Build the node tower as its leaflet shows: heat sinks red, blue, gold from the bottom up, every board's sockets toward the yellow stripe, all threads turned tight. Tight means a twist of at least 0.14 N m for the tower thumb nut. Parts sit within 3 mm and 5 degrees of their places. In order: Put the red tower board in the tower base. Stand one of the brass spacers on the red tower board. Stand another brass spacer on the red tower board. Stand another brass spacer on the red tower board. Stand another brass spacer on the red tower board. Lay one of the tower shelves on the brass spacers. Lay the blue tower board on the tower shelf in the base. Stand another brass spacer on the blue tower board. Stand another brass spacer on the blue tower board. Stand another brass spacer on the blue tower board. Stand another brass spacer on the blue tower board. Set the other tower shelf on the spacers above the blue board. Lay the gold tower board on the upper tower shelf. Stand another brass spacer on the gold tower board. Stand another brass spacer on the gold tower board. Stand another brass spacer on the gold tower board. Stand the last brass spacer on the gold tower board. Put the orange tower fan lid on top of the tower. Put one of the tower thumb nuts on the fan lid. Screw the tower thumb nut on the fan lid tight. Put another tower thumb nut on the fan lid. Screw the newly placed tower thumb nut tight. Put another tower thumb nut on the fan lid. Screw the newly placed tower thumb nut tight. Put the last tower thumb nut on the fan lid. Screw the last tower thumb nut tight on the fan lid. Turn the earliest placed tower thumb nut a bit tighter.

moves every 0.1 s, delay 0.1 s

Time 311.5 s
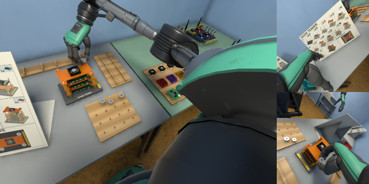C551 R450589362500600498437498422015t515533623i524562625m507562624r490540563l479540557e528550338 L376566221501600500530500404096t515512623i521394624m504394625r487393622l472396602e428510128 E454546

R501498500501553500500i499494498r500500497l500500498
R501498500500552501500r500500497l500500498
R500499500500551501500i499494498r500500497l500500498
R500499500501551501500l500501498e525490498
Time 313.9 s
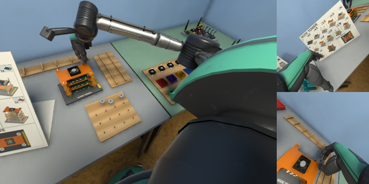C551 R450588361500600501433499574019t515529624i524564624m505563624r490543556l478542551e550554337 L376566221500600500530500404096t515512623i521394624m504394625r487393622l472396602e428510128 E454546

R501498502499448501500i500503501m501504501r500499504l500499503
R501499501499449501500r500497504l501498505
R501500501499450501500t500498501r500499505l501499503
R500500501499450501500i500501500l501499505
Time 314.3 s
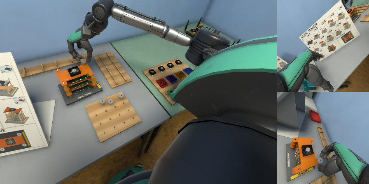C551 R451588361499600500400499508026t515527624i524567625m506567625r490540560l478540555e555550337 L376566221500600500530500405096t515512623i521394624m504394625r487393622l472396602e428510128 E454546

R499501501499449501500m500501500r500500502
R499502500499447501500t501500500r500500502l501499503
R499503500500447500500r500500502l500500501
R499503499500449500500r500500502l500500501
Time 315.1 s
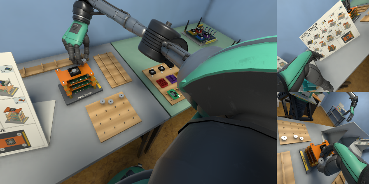C551 R450589361499600497471497404028t515526625i524568625m506568625r490540565l479539560e519547336 L376566221500600500530500405096t515512623i521394624m504394625r487393622l472396602e428510128 E454546

R501500500
hold
Rt500505500i500496500m500497500
R500500501t500506500i500495500m500496500
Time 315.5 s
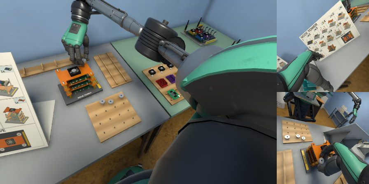C551 R450589362499600497474497404027t515526625i524568625m506568625r490540566l479539560e516546336 L376566221500600500530500405096t515512623i521394624m504394625r487393622l472396602e428510128 E454546

Rm500496500
R500500500500501500500t500501500i500499500m500498500
R500500500500506500500t500504499i500498500m500498500l500500499
R501500500500519500500t501509497i499496499m500497499r500500497l500500497
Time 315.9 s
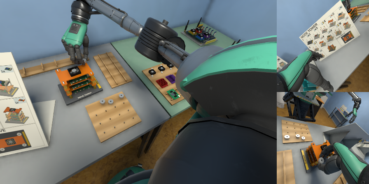C551 R450589362500600498472498404019t515530625i524564625m506564625r490540566l479539560e516546336 L376566221500600500530500404096t515512623i521394624m504394625r487393622l472396602e428510128 E454546

R502500500500533500500t501512496i499494498m500496498l501500497e544512508
R502499500500544500500t501510497r500500497
R501499500501550500500i499494498m500496498r500500497l501501498
R501498500501553500500t502509498l501500498
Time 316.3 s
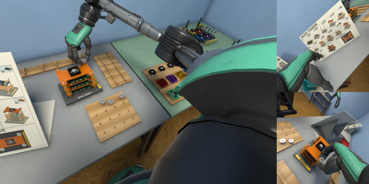C551 R450590362500600498435498424015t514533624i524563625m506563624r490540563l479539557e532551338 L376566221501600500530500404096t515512623i521394624m504394625r487393622l472396602e428510128 E454546

R501498500500553501500r500500497l500500498
R500498500500552501500r500500497l500500498
R500499500501550501500
R500499499501550501500r500501497l500501498
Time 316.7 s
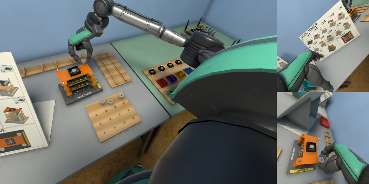C551 R451590361499600499400499499015t515533624i524563625m507563624r490540559l479540554e552552337 L376566221501600500530500404096t515512623i521394624m504394625r487393622l472396602e428510128 E454546

R500499499500551501500e504505498
R499499500500552500500
R499499500500552500500m499497499r500501499l500501499
R499499500501553500500
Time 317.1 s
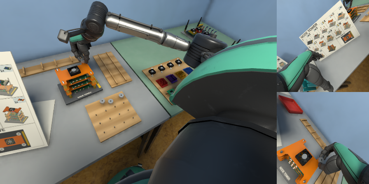C551 R451589361499600500426499567015t515533624i524563625m507562624r490541557l479541552e555553336 L376566221500600500530500404096t515512623i521394624m504394625r487393622l472396602e428510128 E454546

R498499500501553500500e459509501
R498499501500548500500t502509497i499495499r499501499
R499499501500540499500m500498500l500500499
R500499500500524499500t503510497i500497499
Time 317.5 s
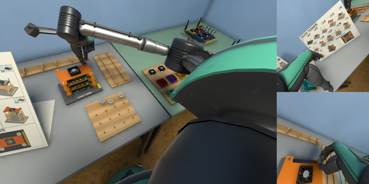C551 R450590361499600501488499599015t514532624i523561625m506562624r490542556l478542551e540557336 L376566221500600500530500405096t515512623i521394624m504394625r487393622l472396602e428510128 E454546

R500499500500509499500r500501500
R500499501500502499500
hold
R500499501500498499500t503507498i499498499
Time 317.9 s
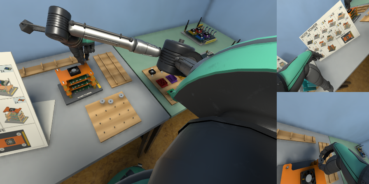C551 R450589361500600502502498600015t514532624i524562625m506562625r490543556l478542551e534559335 L376566221500600500530500404096t515512623i521394624m504394625r487393622l472396602e428510128 E454546

R500499501499484499500t501502500i500499500m500499500
R501498502499468499500t500499500i500501500m500501500e530490505
R501496501499456500500t500499500i500501500m500502500
R502496501500450500500t500499500i500502500m500503500
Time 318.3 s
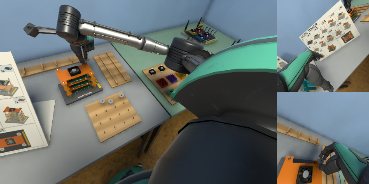C551 R450589361500600502472498596018t514530625i524562625m506562625r490543556l478542551e540557336 L376566221501600500530500404096t515512623i521394624m504394625r487393622l472396602e428510128 E454546

R502497501500448500500t500498499i500503500m500503500
R501498501499447500500t500497500i500503500m500503500
R501498501499448500500t500497500i500503500r500498502l500499502
R501499501499449500500m500502500r500499503l500499503
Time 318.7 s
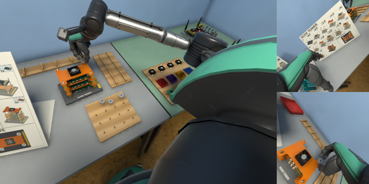C551 R450588361499600501414499550023t514528624i524566625m506566625r490543556l478542551e555552337 L376566221500600500530500404096t515512623i521394624m504394625r487393622l472396602e428510128 E454546

R500499502499449500500i500502500r500498507l501498506
R500500502499449501500t501499500l501500504
R499501501498449501500r500500503l501500502
R499502500499448501500r500500502l500500502
